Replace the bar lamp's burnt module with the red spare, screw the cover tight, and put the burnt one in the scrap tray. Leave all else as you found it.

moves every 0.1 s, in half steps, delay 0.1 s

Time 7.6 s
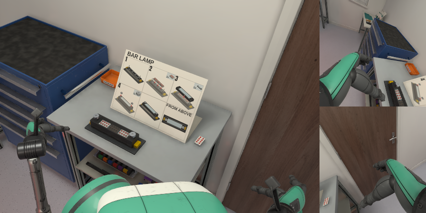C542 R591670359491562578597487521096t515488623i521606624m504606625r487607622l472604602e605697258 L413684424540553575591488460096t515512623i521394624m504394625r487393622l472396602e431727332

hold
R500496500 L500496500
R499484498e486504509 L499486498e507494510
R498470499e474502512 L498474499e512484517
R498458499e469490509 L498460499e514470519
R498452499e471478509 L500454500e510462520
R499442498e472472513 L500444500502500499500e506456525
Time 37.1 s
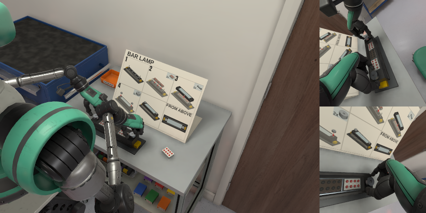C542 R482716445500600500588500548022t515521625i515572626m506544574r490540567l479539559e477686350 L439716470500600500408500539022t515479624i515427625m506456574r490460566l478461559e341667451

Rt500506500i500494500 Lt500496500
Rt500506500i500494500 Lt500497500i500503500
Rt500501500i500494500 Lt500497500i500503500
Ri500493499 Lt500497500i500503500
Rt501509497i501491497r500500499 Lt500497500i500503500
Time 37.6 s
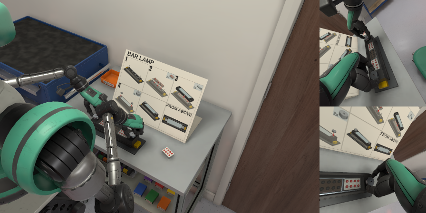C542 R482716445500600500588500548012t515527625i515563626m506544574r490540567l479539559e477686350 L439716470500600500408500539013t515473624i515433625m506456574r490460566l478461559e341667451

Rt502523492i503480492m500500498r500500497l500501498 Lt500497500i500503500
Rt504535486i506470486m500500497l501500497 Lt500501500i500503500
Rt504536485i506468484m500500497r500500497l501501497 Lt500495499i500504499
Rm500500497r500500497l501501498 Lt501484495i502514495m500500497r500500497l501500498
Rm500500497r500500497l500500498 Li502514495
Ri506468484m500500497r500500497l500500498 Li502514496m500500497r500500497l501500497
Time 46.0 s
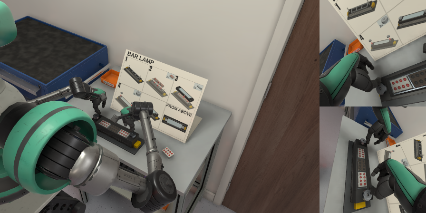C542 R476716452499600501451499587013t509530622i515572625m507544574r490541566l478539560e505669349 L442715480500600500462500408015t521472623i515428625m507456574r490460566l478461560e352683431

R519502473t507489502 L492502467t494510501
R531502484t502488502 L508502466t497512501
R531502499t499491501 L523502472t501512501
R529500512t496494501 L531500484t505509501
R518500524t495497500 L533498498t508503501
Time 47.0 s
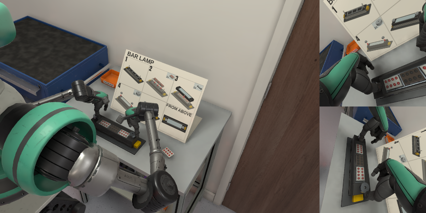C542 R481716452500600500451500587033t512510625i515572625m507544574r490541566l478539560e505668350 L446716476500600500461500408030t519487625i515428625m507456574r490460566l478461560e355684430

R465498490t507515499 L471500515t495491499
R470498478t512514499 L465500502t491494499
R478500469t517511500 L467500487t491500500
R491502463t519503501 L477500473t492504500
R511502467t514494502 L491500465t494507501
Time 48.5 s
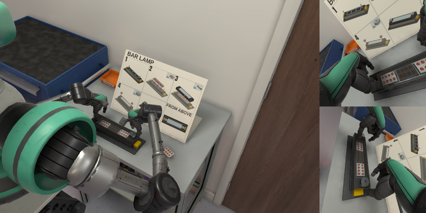C542 R484716449500600500451500587022t513521624i515572625m507544574r490541566l478539560e507667346 L445716472500600500461500408023t516480625i515428625m507456574r490460566l478461560e354685428

L502500499
hold
hold
L500500500
hold
R500500500
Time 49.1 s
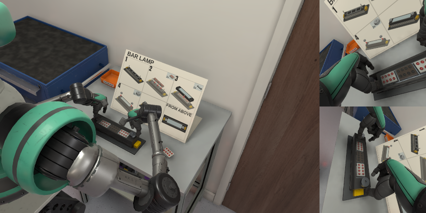C542 R484716449500600500451500587022t515521624i515572625m507544574r490541566l478539560e507667346 L445716472500600500461500408022t515479625i515428625m507456574r490460566l478461560e354685427

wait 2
R487500512 L503500516
R476500524 L504500532
R468500525 L500500540
R467498516 L494500535t499498500
R466498504t505505500 L481500527t497496499e485492513
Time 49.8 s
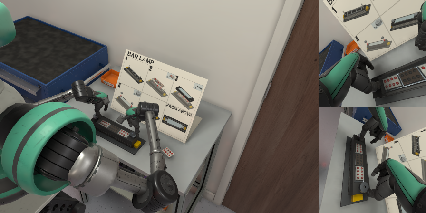C542 R481716452500600500451500587026t511518624i515572625m507544574r490541566l478539560e506668349 L446716476500600500461500408025t518482625i515428625m507456574r490460566l478461560e356684429

R464498492t509506500 L472498517t494496499e474494510
R468500478t512506500 L464498505t493498499
R475500468t516503501 L465500490t492502500
R495500462t516496502 L474502477t493505501
R513502467t509491502 L488502466t495508501
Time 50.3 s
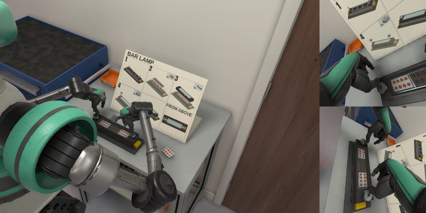C542 R475716452500600501451499587013t514531623i515572625m507544574r490541566l478539560e505669349 L441716480500600500462500408015t515472623i515428625m507456574r490460566l478461560e351683431

R528500483t500494501 L504502465t498509501
R530500497t494497500 L517502472t502509501
R528500510t493499500 L526502484t505507501
R521500521t492500500 L532500494t508503501
R509500531t491502499 L530500508t510499501
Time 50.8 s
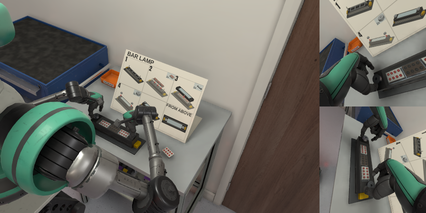C542 R480716447500600500451500587024t521519625i515572625m507544574r490541566l478539560e507667345 L441716474499600500461500408027t507484624i515428625m507456574r490460566l478461560e351684428

R500500534t492506499 L523500520t509494501
R484498530t495509498 L511500530t506491500
R472498519t499511499 L497500530t502491500
R466498504t503510499 L482498524t499493499
R467498489t506506500 L471498515t497495499
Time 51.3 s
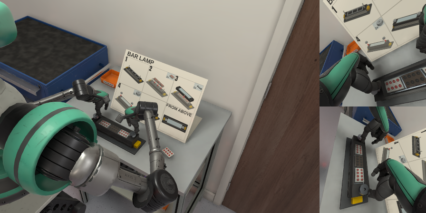C542 R480716453500600500451500587023t508520624i515572625m507544574r490541566l478539560e505668350 L446716478500600500461500408024t520481625i515428625m507456574r490460566l478461560e355684430

R474500477t508503500 L467498502t494497499
R484502469t509498501 L469500488t492501500
R501502468t509494502 L478502475t492505501
R514502471t506490503 L488504468t494509502
R526502482t503488502 L504504465t497512502
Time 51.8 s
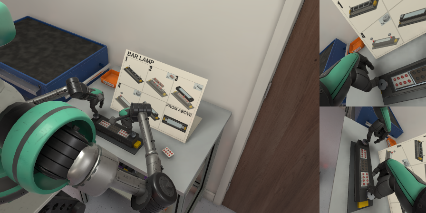C542 R475716449500600501451499587011t516532622i515572625m507544574r490541566l478539560e505668347 L439715479500600500462500408012t515469623i515428625m507456574r490460566l478461560e350683430

R531502493t499487502 L517502468t501513502
R532502509t496489501 L529502479t504512502
R527500521t493493501 L535500491t508506501
R513500529t492498500 L530500508t509500500
R499500532t492503500 L523500520t508495500
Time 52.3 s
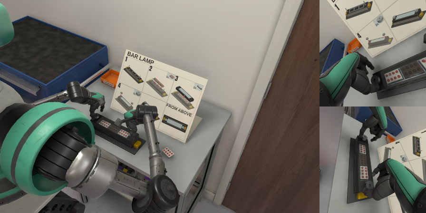C542 R481716448500600500451500587029t521514625i515572625m507544574r490541566l478539560e506667346 L443716473500600500461500408031t510488625i515428625m507456574r490460566l478461560e352684428

R481500527t495505499 L509500529t504493500
R472498517t498509499 L494498529t501492500
R466498504t501511499 L482500522t499493499
R466498492t506512500 L474500516t496494499e476494510
R471498480t511511500 L468500504t493496499
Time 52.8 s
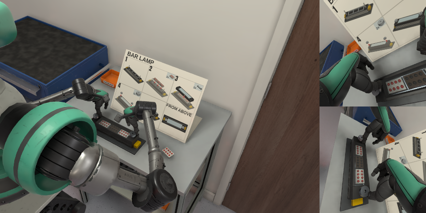C542 R479716453500600500451500587029t504515624i515572625m507544574r490541566l478539560e505668350 L445716479500600500461500408023t522480625i515428625m507456574r490460566l478461560e355684430

R478500469t516509501 L467500489t493501500
R491502465t518501501 L475500474t494504501
R508504466t515493502 L487500464t497507501
R527502477t509490502 L506500465t500507501
R534500494t502492502 L520502471t502506501
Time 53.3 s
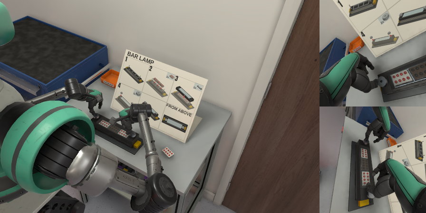C542 R476716448500600500451500587014t520529623i515572625m507544574r490541566l478539560e506668346 L438715477500600500461500408018t511475624i515428625m507456574r490460566l478461560e349683429

R538502509t498494501 L533500479t504503501
R534502515t495495501 L533498484t505499500
R516498499t493498500 L504498486t504496500
R494496479t493501500 L474500489t502497499
R486498475t496502499 L469500493t500497500
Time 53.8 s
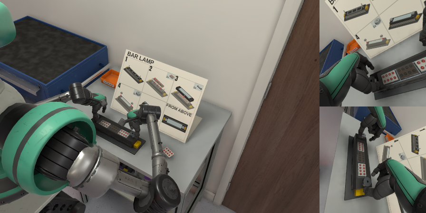C542 R484716448500600500451500587024t519519625i515572625m507544574r490541566l478539560e507667345 L444716472500600500461500408024t515481625i515428625m507456574r490460566l478461560e353685428

L484498495
hold
Rt499501500
Rt499502500i500498500 Lt500497500i500502500
Rt500504500i500495500 Lt500495500i500504500
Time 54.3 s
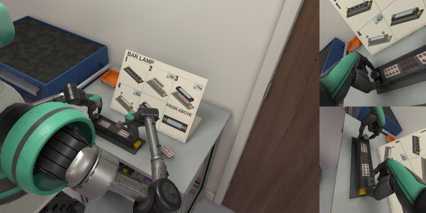C542 R482716445500600500451500587022t515521624i515572625m507544574r490541566l478539560e508666342 L440716471500600500461500408021t515478625i515428625m507456574r490460566l478461560e349685427

R498498499t500504500 Lt500495500i500504500
Rt500504500i500495500 Lt500495500i500504500
Rt500504500i500495500 L500498500t500495500i500504500
Rt500504500i500495500 Lt500499500i500504500
Rt500504500i500495500 Li500504500
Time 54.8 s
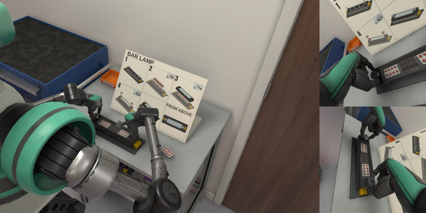C542 R482716445500600500451500587014t515526624i515566625m507544574r490541566l478539560e508666342 L440716470500600500461500408013t515473625i515433625m507456574r490460566l478461560e349685427

Rt500503499i500496499 Lt500500499i500505500
Rt501509498i502490497m500500497r500500498l501500498 Lt500496499i500501500
Rt501516495i503485494r500500497 Lt501489498i501506498m500500499r500500499l500499499
Rt501516495i502484494m500500497l501500497 Lt501483496i502512496m500500497r500500497l501500497
Rt501517495i502484495m500500497r500500497 Lt502481494i503516494l501499497
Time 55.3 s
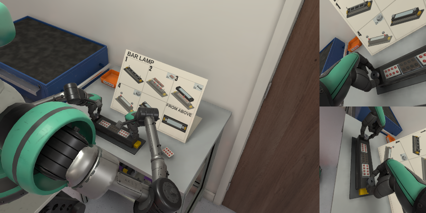C542 R482716445500600500451500587011t515528624i516563625m507544572r490541564l479539558e508666342 L440715471500600500461500408012t515473625i515436625m507456574r490460566l478461560e349685427

R500498500500496500500m500500497r500500497l501500498 L500500500500496500500t501484496i502513496m500500497r500500497
R502498499500478500500m500500497l500500498 L500500500500478500500t501490498i501508498m500500497r500500497l501500497
R502500499500460500500m500500497r500500497l500500498 L500500500500460500500t500492498i500506499m500500497r500500497l500500498
R500500500500448500500 L500498500500448500500m500500497r500500497l500500498
R500498500500448500500i503483494m500500497r500501497l500501498 L500498500500448500500t500490497i501508497m500500497r500499497l500500498
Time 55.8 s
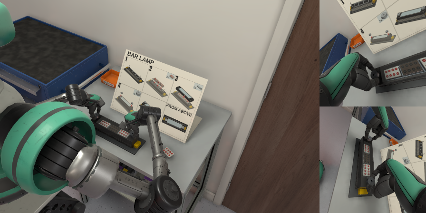C542 R482716445500600500440500580010t516529624i515563625m507544568r490540560l479539555e508665344 L439716471500600500474500403010t515471625i515436625m507456569r490460561l479461555e352686425

R500498500500466500500 L501500502500466500500t500489497i502511497m500500497l500499498
Rm500500497l500501498 L501500502t500491498i501509498m500500497r500499498l500499498
Lt500492498i501506498r500499498l500499498
Rm500501498r499501499l500501499 Lt500489498i501508498m500499498
Lt500491498i501506498r500499499l500499499
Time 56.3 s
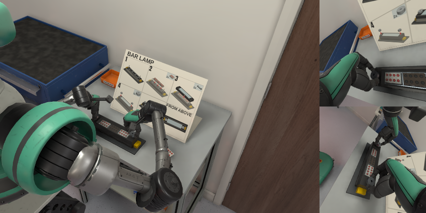C542 R482716445500600501422499563010t516529624i515563625m507544564r490541557l478541552e509665349 L440715471500600500499500400011t515472625i515436625m507456564r490459557l478459552e359687421

R500498500 L500498500r499498499
R500494500 L500494500m499500500
R500490500 L500492500
R500488500 L500490500
R500500500 L500500500
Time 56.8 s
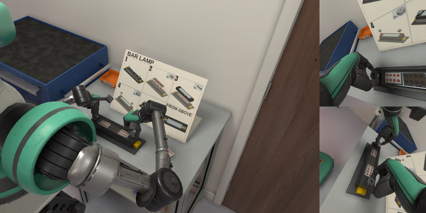C542 R482715445500600501422500563010t516529624i515563625m507545562r490542556l478541551e509665349 L440715471500600500498500400011t515472625i515436625m506455563r489457556l478458551e359687422

Li501507498
hold
hold
Lt501491498
hold
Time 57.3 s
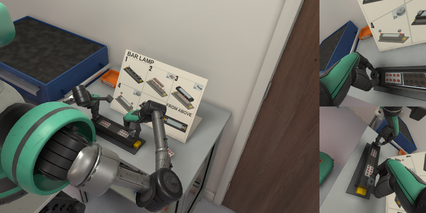C542 R482715445500600501422499563010t515529624i516563625m507545562r490542556l478541551e509665349 L440715471500600500498500400011t515472625i515436625m506455563r489457556l478458551e359687421

hold
L500498500
L500496500
L500492500
L500492500
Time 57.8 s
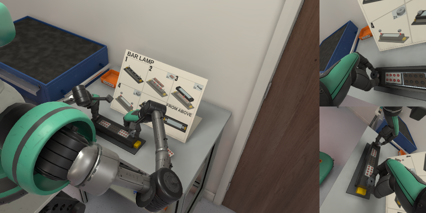C542 R482715445500600501422499563010t515529624i516563625m507545562r490542556l478541551e509665349 L440715471500600500498500400011t515471625i515436625m506455563r489457556l478458551e359687421

hold
hold
hold
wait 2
L500498500
hold
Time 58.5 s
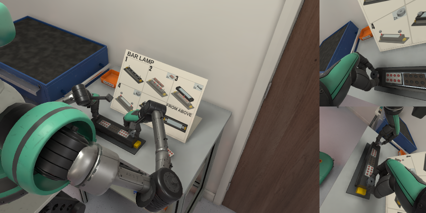C542 R482715445500600501422499563010t515529624i516563625m507545562r490542556l478541551e509665349 L440714471500600500498500400011t515471625i515436625m506455563r489457556l478458551e360687422

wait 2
Rt500508498i501492498
Rt500499500i500499500
Ri500501500
Rt500499500i500501500
Rt500498500i500502500
Rt500497500i500502500
Rt500494500i500507500m500499504r500500502l500499501
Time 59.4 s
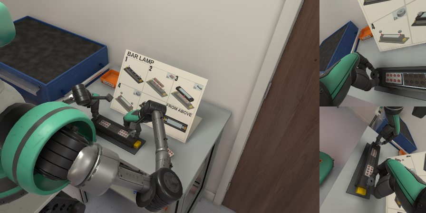C542 R482715445500600501422499563014t515526624i515565626m507545562r490542556l478541551e509665349 L440714471500600500498500400011t515471625i515436625m506455563r489457556l478458551e360687422

Rt500496500m500499506r500498506l501497503
Rm499500506l501498505
Rm499500506r500500503
R500498500500510500500m500500505r500500502l501500503
R500498500500530500500m500499504r500500502l500500502
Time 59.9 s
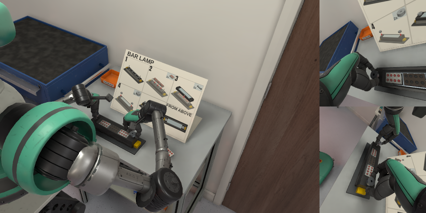C542 R482716445500600501422499563022t515522624i515572626m506544570r490540562l479539556e509665349 L440714471500600500498500400011t515471625i515436625m506455563r489457556l478458551e360687422

R500500500500548500500m500500502r500499503l500500502
R500500500500554500500m500500501r500500502l500500502
R500498500500544500500m500500501r500500502
R500498500502524499500
Lt500492498m500500501
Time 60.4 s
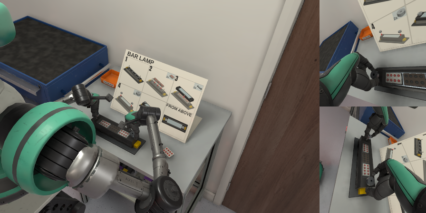C542 R482715445500600500449500586022t515521624i515572626m506543574r490540565l478539559e508666343 L440713471500600500498500400011t515471625i515436625m506455563r489457556l478458551e360687422

R498500501500500500500
hold
hold
R495500506
R491502513
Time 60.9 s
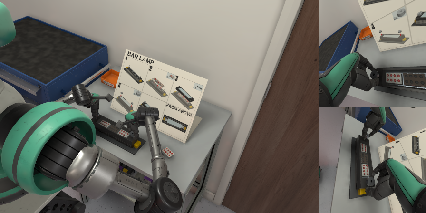C542 R482715445500600500451500587022t515521624i515572626m506543574r490540566l478539559e508666342 L440713471500600500498500400011t515471625i515436625m506455563r489457556l478458551e360687422

R496502522
R504500528
R504500532
R495500533500500500500t498506500
R482500524t500508500 L499500502
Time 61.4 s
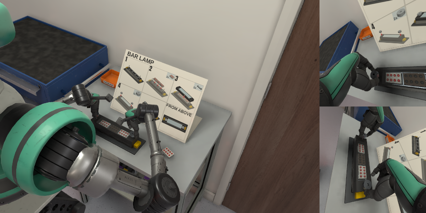C542 R482716450500600500451500587028t515515625i515572626m506543574r490540566l478539559e507667347 L440713470500600500498500400011t515471625i515436625m506455563r489457556l478458551e360687422

R473498515t503509500
R467500502t505508500
R467500489t506504500 Lt500490497i501508498
R476500476t508500500 Lt500488497i502510498
R491500469t505496500 Lt500487496i502512497m500500499
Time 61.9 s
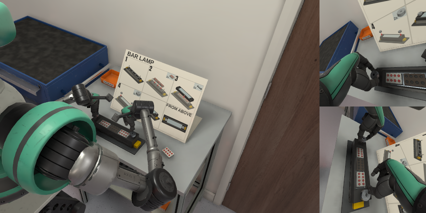C542 R476715453500600500451500587015t513528624i515572626m506543574r490540566l478539559e505668351 L439714471500600500498500400011t515471624i515436625m506455563r489457556l478458551e359687422

R506500473t502495501 Lt500492498i501507498
R516502478t500495501
R526500488t498496501 Lm500500501
R529500498t496497500
R526498511t495498500
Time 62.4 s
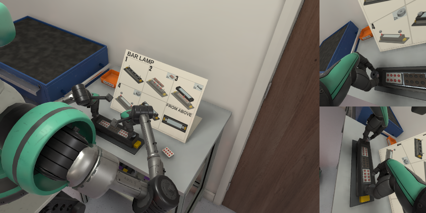C542 R478716447500600500451500587021t520522625i515572626m506543574r490540566l478539559e507667345 L439713471500600500498500400010t515471624i515436625m506455563r489457556l478458551e359687422

R519498521t495501499
R507498529t496503499
R495500531t498506499
R480500525t500506499
R471498515t503507500
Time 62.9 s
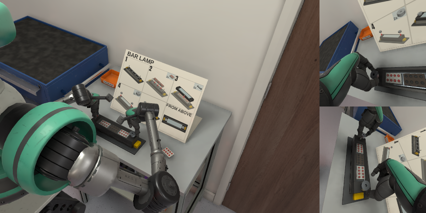C542 R482716451500600500451500587026t511517624i515572626m506543574r490540566l478539559e506667349 L440713471500600500498500400010t515471624i515436625m506455563r489457556l478458551e360687422

R467498502t505506500
R470500490t506503500
R476502476t508499501 Li501508498
R489502470t506495501 Lt500489498i501509498
R505502469t503493501 Lt500491498i501508498m500500499
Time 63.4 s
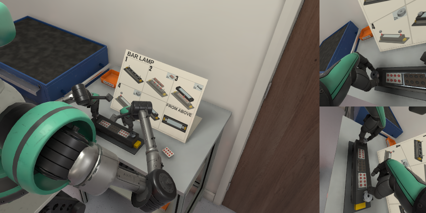C542 R475715452500600500451500587015t515528623i515572626m506543574r490540566l478539559e505668349 L439713471500600500498500400011t515471624i516436625m506455563r489457556l478458551e359687422

R518502476t500492501 Lt501492498i501507498
R525500486t499494501 Lt500493498
R529500498t498496501 Lm500500501
R535500510t497498500 Lt500492498
R534498515t497500500
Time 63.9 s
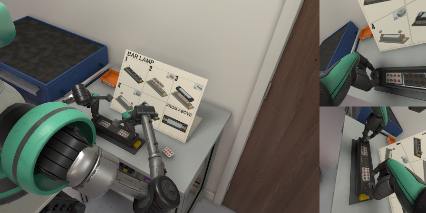C542 R479716447500600500451500587025t518519625i515572626m506543574r490540566l478539559e507667344 L439713471500600500498500400011t515472624i515436625m506455563r489457556l478458551e359687422

R514498498t497502500
R492498475t499503500
R485500473
R494498487
hold
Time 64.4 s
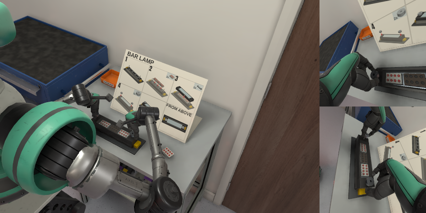C542 R482715445500600500451500587023t515520625i515572626m506543574r490540566l478539559e508666342 L439713471500600500498500400011t515472624i516436625m506456563r489457556l478458551e360687422

hold
Rt500506500i500495500
hold
Rt500506500i500495500
Rt500506500i500494500
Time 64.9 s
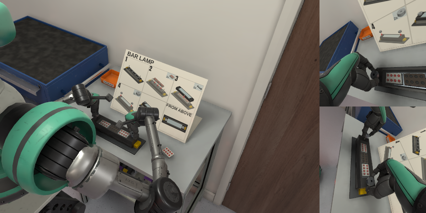C542 R482715445500600500451500587016t515525625i516569626m506543574r490540566l478539559e508666342 L439713471500600500498500400011t515471624i516436625m506456564r489457556l478458551e359687422

Rt500506500i500494500
Rt500501499i500498499
Rt500507498i500493498m500500499r500500499
Rt501514496i502487496m500500497r500500497l501501498
Rt501519494i502483494
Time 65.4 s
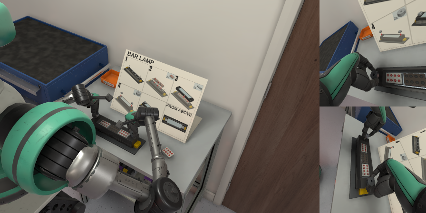C542 R482715445500600500451500587012t515528625i515565625m506543574r490540566l478539559e508666342 L439713471500600500498500400011t515471624i516436625m506456564r489457556l478458551e359687422

Rm500500497r500500497l501500497
R500498500500490500500i502483495m500500497r500500497l501500498
R500498500500468500500m500500497l500500498
R500498500500452500500t500512497i502488497m500500497r500500497l500500498
R501500502500446500500t500513496i502486496m500500497l500500498
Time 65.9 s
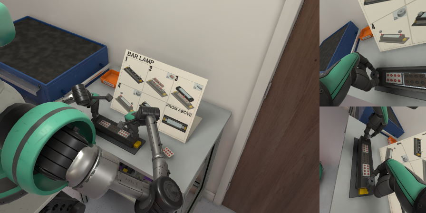C542 R482715445500600500444500583009t515530624i515564625m507544569r490540561l479540556e508665343 L439713471500600500498500400011t515471624i516436625m506456564r489457556l478458551e359687422

R501500502500456500500t501515496i503484495m500500497r500501497l500501498
R500498500500476500500t501518494i503483494m500500497r500501497l500501498
Rm500500497l500501498
Rt501518495m500501498r500501498
Rt500512497i501489497l500501499
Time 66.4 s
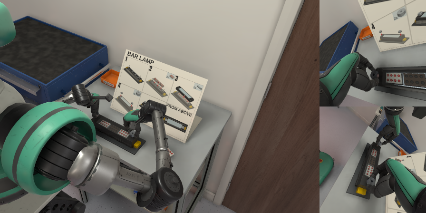C542 R482715445500600500422500563009t515529624i516564625m507544564r490541557l478541552e509664349 L439713471500600500498500400011t515471624i516436625m506456564r489457556l478458551e359687422

Rt500508498i501493498m500501499r500502499
R501496502
R500494500
R500490500m500500501
R500492500
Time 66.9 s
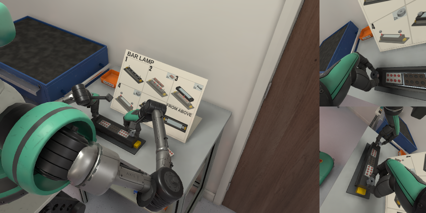C542 R482715445500600500422500563011t515529624i516565625m507545563r490543556l478542551e509664349 L439713471500600500498500400011t515471624i516436625m506456564r489457556l478458551e359687422

R498494501
hold
R500498500
Lt502492498
hold
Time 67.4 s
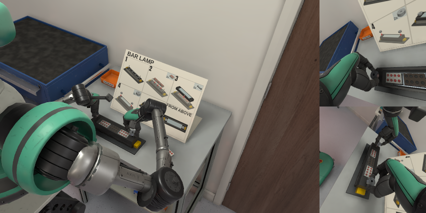C542 R482714445500600500422500563011t515529624i516565625m507545564r490543556l478542551e509664349 L439713471500600500498500400011t515471624i516436625m506456564r489457556l478458551e359687422

hold
R501484502 L498482501
R506468505500502500500 L495468506500502500500
R522458510500510500500 L486462515500512500500t499492498
R536464516498520501500 L473470523500524500500
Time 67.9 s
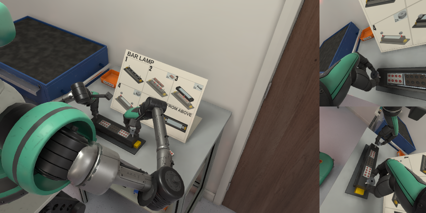C542 R482711445500600500422500563011t515529624i516565625m507545564r490543556l478542551e510663349 L439710471500600500498500400010t516471624i516436625m506456564r489457556l478458551e360687422

R549482523498530501500 L464480526500532500500
R554502525500534500500 L460492527500536500500
R554532525500534500500 L453520525500536500500
R549558523500532500500t501509498i501491498 L449548524500536500500
R534570517501524498500t501511497i501489497 L453564518500530500500t500491498i501509498
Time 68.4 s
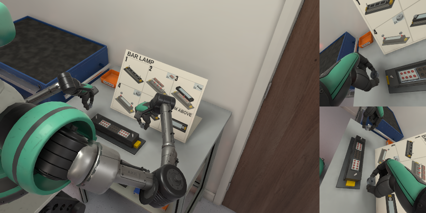C542 R494709450499600499440500580011t515529624i516565625m507545564r490543556l478542551e511662350 L431708477500600500472500404010t515471624i515436625m506455564r489457556l478458551e346684426

R520566511501514498500t501512497i501487497m500500499 L465566515502522499500t500489497i501511497m500500499
R507558504t502514496i502486496 L481564506t501488497i502513497
R502552501502502499500t502516495i502484495 L492560502500504500500t501486496i502514496
R502540499t502517495i503483494 L499546498t501484496i502515495
R499528498t501512497i502488496 L500532500t501486496i502514495m500499500e498500499
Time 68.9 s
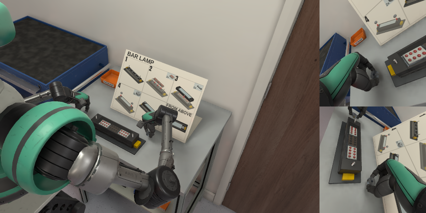C542 R499724453500600500450500586010t515530624i515564625m507545563r490543556l478542551e507666351 L423724480500600500456500410010t515471624i515436625m506456563r489457556l478458551e334682424

R500518500t501507498i501493498 L500522500t501488497i502512496
R500516500 L498518501t500493498i501506498
R500510500m500500501
L500504500i501507498m500500501
hold
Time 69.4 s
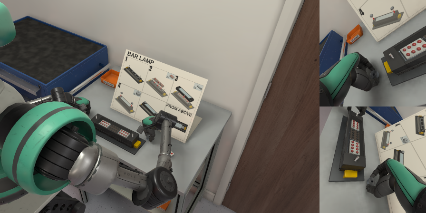C542 R499730453500600500450500586011t516529624i515564625m507545563r490543556l478542551e505668352 L423730480500600500456500410011t515471624i515436625m506455563r489457556l478458551e334682423

hold
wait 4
R498498499
hold
hold
hold
